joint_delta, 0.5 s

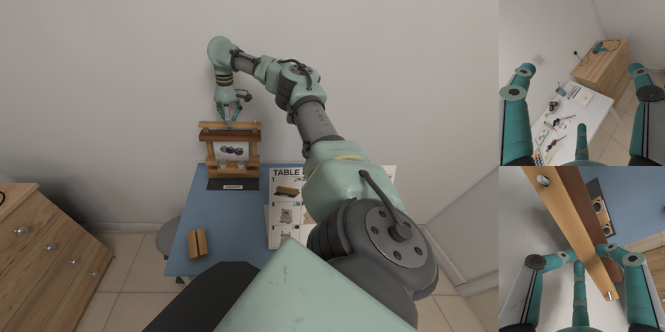R joints 102 50 -97 53 130 -116 -33, 584 -502 307, 4 -6 -100, 27 96 -5, 25, tips 0 -20 145, 29 14 147, -9 0 146. L joints 158 25 67 117 -36 -144 6, 214 593 551, 95 9 -30, 8 -100 -4, 142, tips 0 82 147, 71 -41 147, -71 -41 147. Torso joints 375. Base. Head -48 43. Camera 80 -62 675, 49 -55 -68, -74 -67 0

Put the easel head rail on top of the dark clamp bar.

R499500500500499501500520t500486501i500502499m480515500 B500500500 E500500
